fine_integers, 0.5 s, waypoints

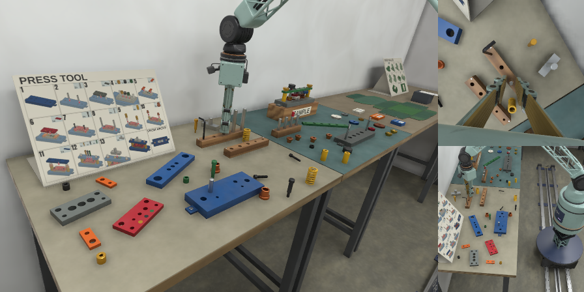R 820 -335 913, 0 0 -100, 33 -94 0, 28. Base. Camera 491 623 1292, 31 -85 -42, -92 -38 10
81976,-33470,91315,30954,5247,-12,2761,0,0,0

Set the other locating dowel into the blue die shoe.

81986,-33476,91316,30946,5242,15,0,-6,-9,-1
